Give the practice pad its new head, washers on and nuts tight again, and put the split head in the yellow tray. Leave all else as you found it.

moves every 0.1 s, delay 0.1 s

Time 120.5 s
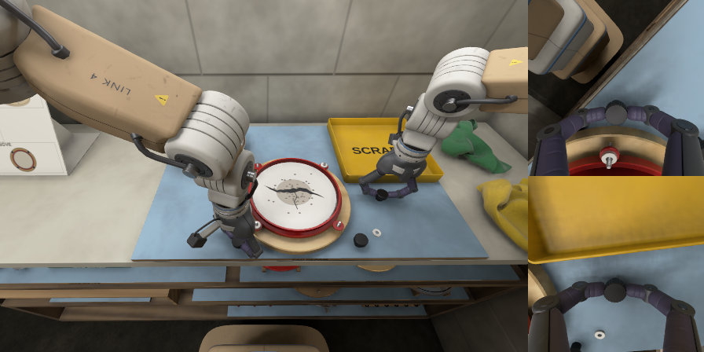C549 R576616335500600500599500484023t500479630i500518630e604521295 L489616304500600500428500569022t500520630i500481631e445513300 E500549

R499498499500504500500t500495500i500505500 L499498499500504500500t500505500i500496500
R499493499501500500500t500494500i500507500 L499495499500500500500t500506500i500494500
R499486498501497500500t500498500i500505500 L499492498500495499500t500503500
R499477498500499499500 L499489498i500498500
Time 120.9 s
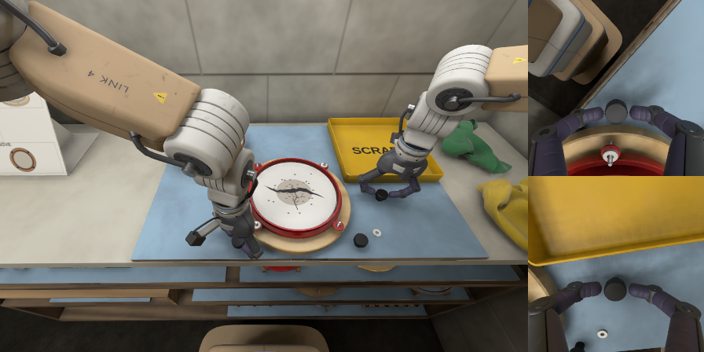C549 R576615335500600500598500481034t500473630i500524630e604520295 L489615304500600500429500570033t500526630i500476631e445512299 E500549

R497470500500503499500 L499485499
R487469505500509500500 L499481500
R476473511499514500500i500499500 L500478500
R465483518499518500500 L502477501
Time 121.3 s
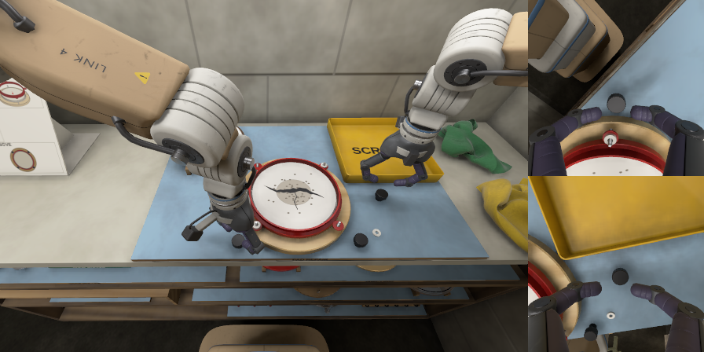C549 R574605336500600500597500476035t500474630i500526630e602515294 L489610304500600500427500569034t500526630i500475631e443509298 E500549

R459494521500520500500 L505479503
R459499521500519500500 L510486506500501500500
R464499519500517500500 L513493508
R468498516501515500500 L512497508500501500500
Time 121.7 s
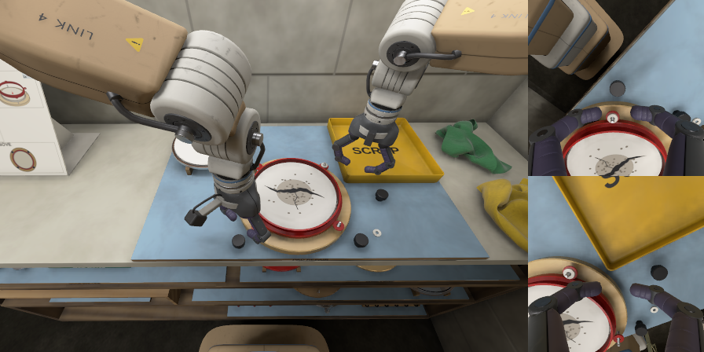C549 R557601346500600499585500448034t500474630i500525630e585516300 L492601306500600500428500569034t500526630i500475631e444504296 E500549

R472499513501513500500 L511498507500501500500
R477499511501510500500 L509499505
R481499509501508500500 L508499504501501500500
R487499505501506499500 L505499503
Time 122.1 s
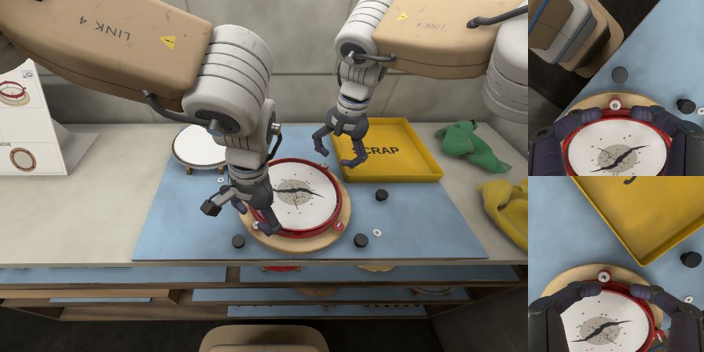C549 R546601352500600499575500433034t500474630i500525630e567520302 L497601310500600500429500570034t500526630i500475631e449505295 E500549

R491499503501505499500 L504499502
R495498501
hold
hold
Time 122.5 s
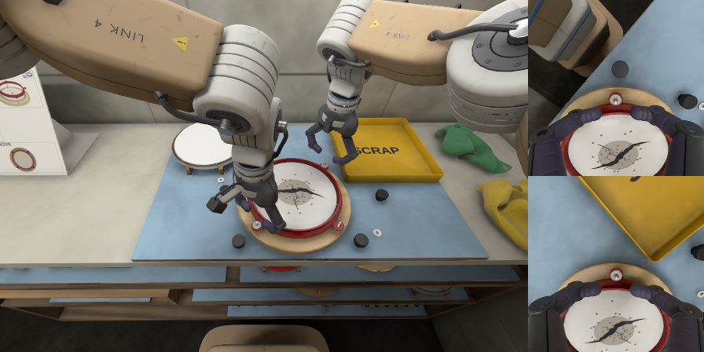C549 R542601355500600500571500429034t500474630i500525630e559523302 L499601311500600500429500571034t500526630i500475631e451506295 E500549

hold
R501505497t500505500i500496500 L500504498t500494500i500505500
R501511497 L500510498
R502514497i500496500 L500514499i500505500
R501513497500500501500t500502500i500496500 L500513499t500498500i500503500
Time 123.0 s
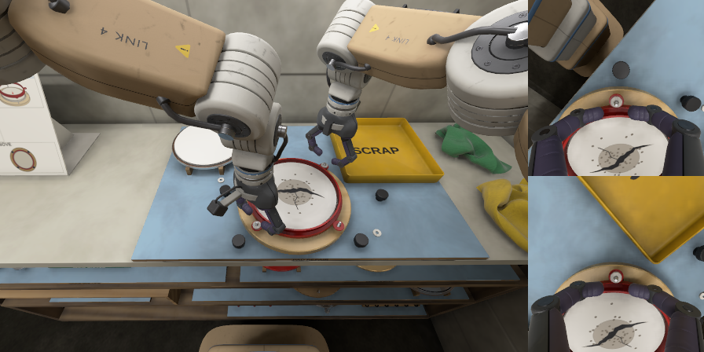C549 R542604355501600500571500429028t500478630i500522630e560524302 L499604311500600500429500570027t500521630i500478631e451507295 E500549

R500510497t500502500 L499510498t500502500i500502499e503506502
R500507497t500500499i500498499 L499506498t500499499i500506497e503504501
Rt500501500i500499500 L499503499t500500499i500502499e503502500
Rt500501500i500496499 Lt500496499i500506498e501503501
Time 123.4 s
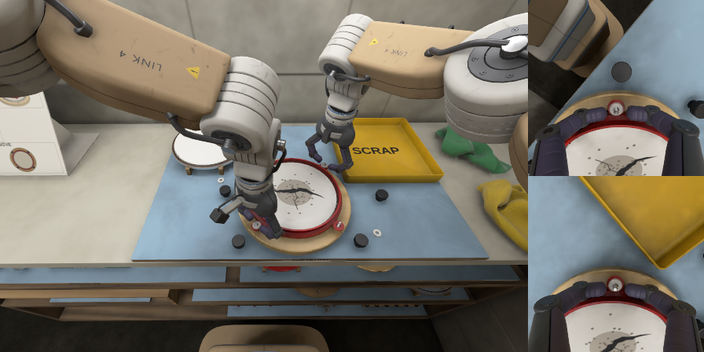C549 R543609354500600500571500429022t500480629i500519630e561527303 L499608310500600500429500570022t500521629i500482630e452510296 E500549

Rt500499501i500501501 Lt500499501i500498502
R500499497t500503499i500496499
Rt500501500i500502501
hold
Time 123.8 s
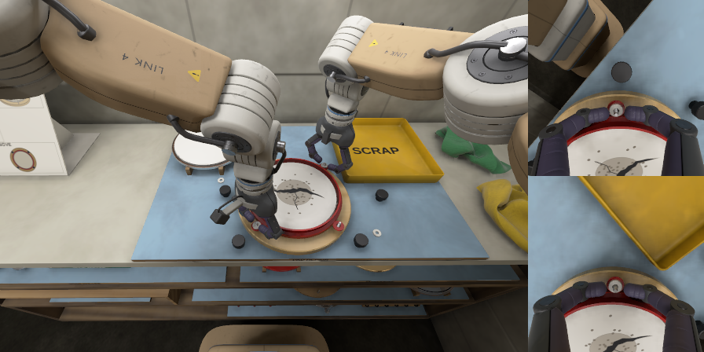C549 R543609354500600500571500429020t500481630i500517630e561527303 L499609311500600500429500570019t500519630i500483630e453510296 E500549

Rt500499501i500502501
Rt500504501i500496501 Lt500495500i500505500
Ri500495500
Rt500505500i500495500 Li500505500
Rt500504500i500495500 Lt500502500i500502500
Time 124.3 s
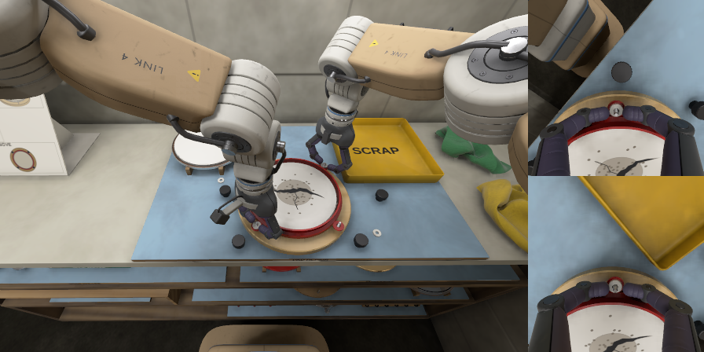C549 R543609354500600500571500429014t500485630i500515631e561527303 L499609311500600500429500570013t500515630i500485631e452510296 E500549

Rt500500499i500498499 Lt500500499i500503498
Rt500501498i500495497 Lt500498498i500505497
Rt500502497 Lt500497498i500505497
Rt500504498i500494497 Lt500496499i500505498
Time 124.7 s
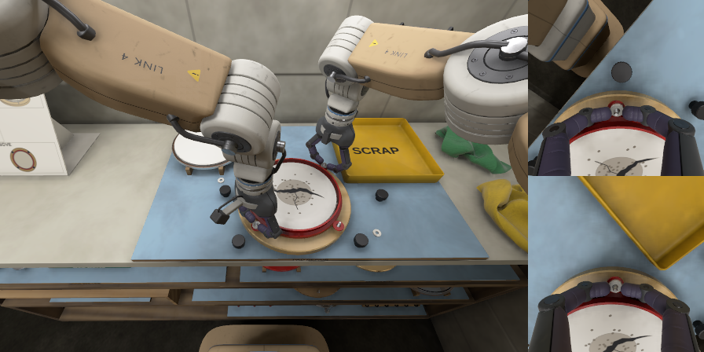C549 R543609354500600500571500429012t500485630i500514631e561527303 L499609311500600500429500570012t500516630i500487630e452510297 E500549

Rt500505498i500493497 Lt500496498i500506497
Lt500495498i500507497
Rt500506497i500491496 Li500508496
R500497497 L500497499
R500495497 L500494499
R500491497 L499491499
